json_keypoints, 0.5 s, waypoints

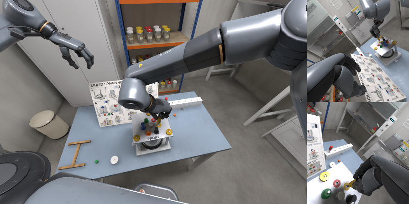R 410 39 258, -1 0 -100, 59 -80 0, 8, tips 17 34 123, 24 56 124, 6 59 125, -14 43 56. L 522 421 412, 0 0 -100, -34 94 0, 40, tips 16 -18 123, 26 -75 125, 6 -75 125, -13 -40 67. Base. Head 10 48. Camera 127 14 670, 66 12 -74, 18 -98 0
{"right": {"points": [411.3, 39.9, 377.7, 402.2, 50.5, 257.7, 418.6, 28.3, 257.7], "thumb": [16.7, 33.8, 123.2], "index": [24.4, 56.5, 124.2], "middle": [5.6, 59.4, 124.7], "ring": [-13.6, 42.9, 56.1]}, "left": {"points": [522.5, 421.3, 531.6, 512.2, 449.2, 411.6, 532.6, 392.9, 411.7], "thumb": [16.5, -18.4, 123.4], "index": [26.1, -74.7, 124.7], "middle": [5.6, -74.8, 124.9], "ring": [-13.1, -40.4, 66.5]}, "base": [0.0, 0.0, 0.000], "head": [0.179, 0.839]}

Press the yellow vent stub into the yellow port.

{"right": {"points": [413.3, 40.2, 361.7, 406.4, 47.8, 241.7, 418.3, 31.7, 241.7], "thumb": [18.9, 56.4, 114.9], "index": [23.3, 45.3, 119.9], "middle": [5.6, 46.4, 118.6], "ring": [-13.5, 42.9, 56.0]}, "left": {"points": [523.0, 420.9, 531.3, 512.8, 449.1, 411.3, 532.9, 392.2, 411.4], "thumb": [16.6, -17.6, 123.2], "index": [25.9, -74.9, 124.7], "ring": [-13.3, -40.4, 66.6]}}
